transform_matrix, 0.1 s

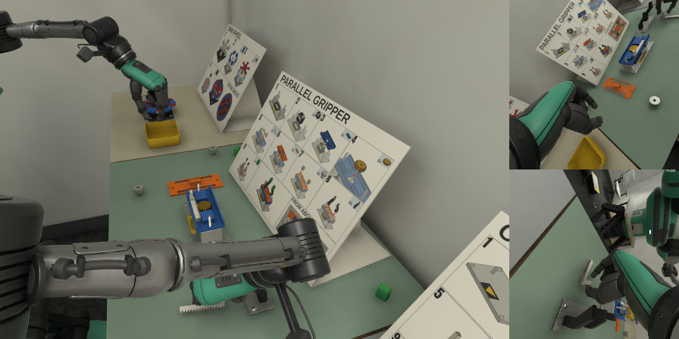R 467 -222 856, 7 49 -87, -99 14 0, 10, tips 15 29 125, 15 64 125, 6 44 75, -10 40 66, -22 40 60. L 417 260 979, 0 0 -100, -87 50 0, 9, tips 14 -30 124, 15 -63 126, 6 -44 74, -10 -40 66, -22 -40 59. Base. Camera 406 -577 1342, 27 79 -55, 95 -31 2
right matrix: -0.126 -0.990 0.069 0.467 -0.861 0.144 0.487 -0.222 -0.492 0.001 -0.870 0.856; gripper: 0.010; thumb: 0.015 0.029 0.125; index: 0.015 0.064 0.125; middle: 0.006 0.044 0.075; ring: -0.010 0.040 0.066; little: -0.022 0.040 0.060
left matrix: -0.498 -0.867 0.000 0.417 -0.867 0.498 -0.001 0.260 0.001 -0.001 -1.000 0.979; gripper: 0.009; thumb: 0.014 -0.030 0.124; index: 0.015 -0.063 0.126; middle: 0.006 -0.044 0.074; ring: -0.010 -0.040 0.066; little: -0.022 -0.040 0.059
base: 0.000 0.000 0.000

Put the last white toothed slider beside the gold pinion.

right matrix: -0.140 -0.988 0.070 0.468 -0.874 0.157 0.459 -0.222 -0.465 0.003 -0.886 0.854; index: 0.014 0.065 0.126; middle: 0.006 0.043 0.075; ring: -0.010 0.041 0.066; little: -0.021 0.040 0.060
left gripper: 0.008; thumb: 0.015 -0.030 0.124; middle: 0.006 -0.043 0.073; ring: -0.010 -0.040 0.065; little: -0.021 -0.039 0.058
